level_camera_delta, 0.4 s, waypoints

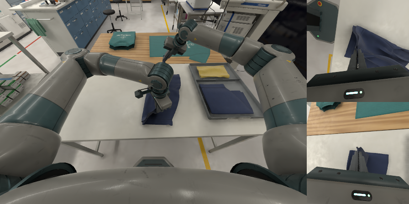R 82 419 676, -32 84 44, 93 36 0, 3. L 26 483 290, 1 99 11, -45 -9 89, 4. Base. Head 0 54. Camera 1415, 0 82 58, 100 0 0

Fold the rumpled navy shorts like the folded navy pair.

R431440500500500489497 L457469500499481499502 B500500500
